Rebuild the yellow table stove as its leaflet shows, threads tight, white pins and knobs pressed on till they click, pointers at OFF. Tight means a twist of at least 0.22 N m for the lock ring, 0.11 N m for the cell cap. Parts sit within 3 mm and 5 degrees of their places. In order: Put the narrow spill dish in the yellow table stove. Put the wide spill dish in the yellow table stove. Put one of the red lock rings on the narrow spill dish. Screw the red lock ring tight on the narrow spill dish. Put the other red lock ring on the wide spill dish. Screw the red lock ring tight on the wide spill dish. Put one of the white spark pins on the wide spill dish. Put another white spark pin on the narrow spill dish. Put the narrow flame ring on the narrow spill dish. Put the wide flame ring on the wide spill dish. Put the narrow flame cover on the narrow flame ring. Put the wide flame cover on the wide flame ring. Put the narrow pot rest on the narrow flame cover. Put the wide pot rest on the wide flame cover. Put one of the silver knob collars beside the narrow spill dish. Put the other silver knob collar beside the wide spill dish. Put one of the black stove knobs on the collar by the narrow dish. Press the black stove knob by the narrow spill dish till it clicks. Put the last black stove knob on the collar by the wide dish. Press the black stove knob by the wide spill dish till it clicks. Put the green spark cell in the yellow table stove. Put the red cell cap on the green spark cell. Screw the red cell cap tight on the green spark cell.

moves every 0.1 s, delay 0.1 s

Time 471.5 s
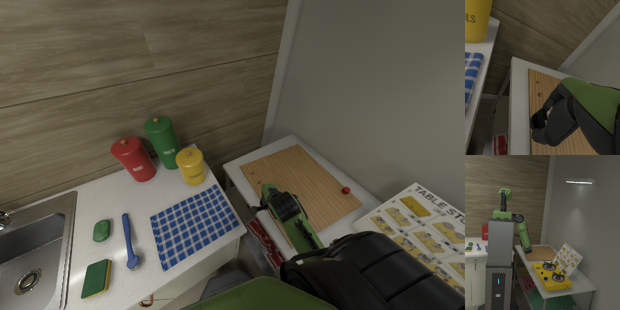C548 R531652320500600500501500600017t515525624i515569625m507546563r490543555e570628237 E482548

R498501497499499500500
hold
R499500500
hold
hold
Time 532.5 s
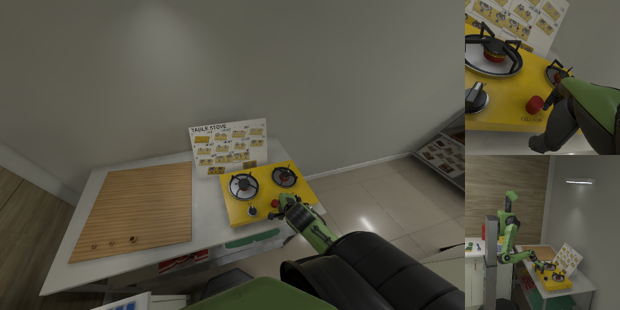C548 R551665319500600500518500598035t515512624i514581625m506543574r490540566e591615234 E482548

R498499494500497500500
R497499494500497500500i503497500
R496499494500497500500
R495500495500496500500i502499501
R494500495501496500500i501500501
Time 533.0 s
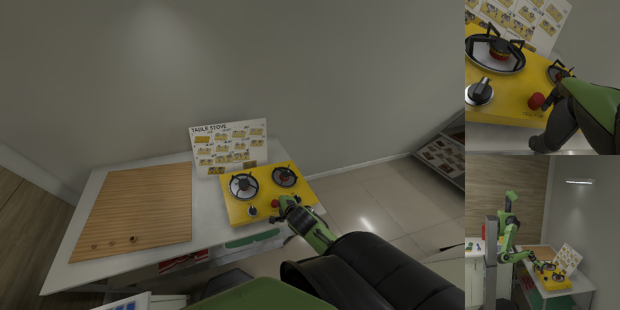C548 R550665316500600500515500599033t515512624i516578625m506543574r490540566e593613233 E482548

R493500496501496501500i501502501
R492500497500496500500
R492500497500497500500i501504500
R492500499500497500500i501505500
R492500500i500506500
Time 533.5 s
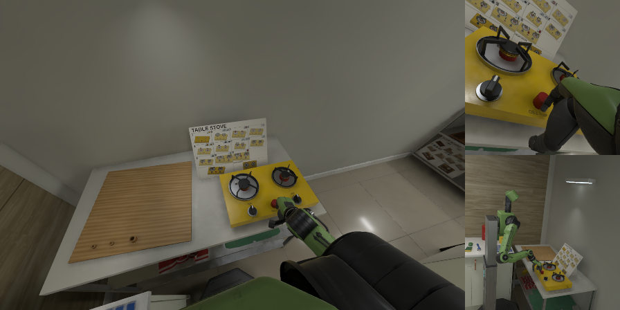C548 R548665314500600500509500600033t515512624i516577626m506543574r490540566e592613231 E482548

R492500501500498500500i500506500
R492500502500498500500i500507500
R492500503i500507500
R493500504i500508499
R494501504500499500500
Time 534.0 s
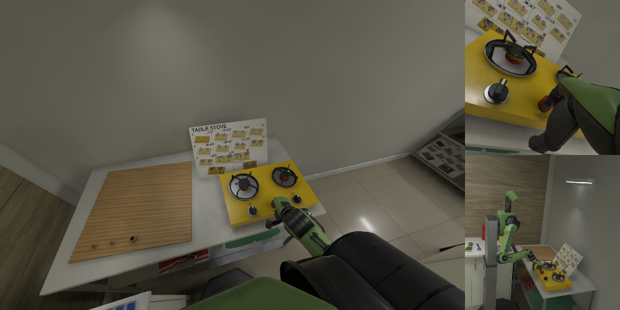C548 R545665314500600500506500600033t515512624i516578626m506543574r490540566e588616230 E482548

R495501505i499509499
R495500506i499509500
R496500507
R497500507i498510500
R498500508500501500500
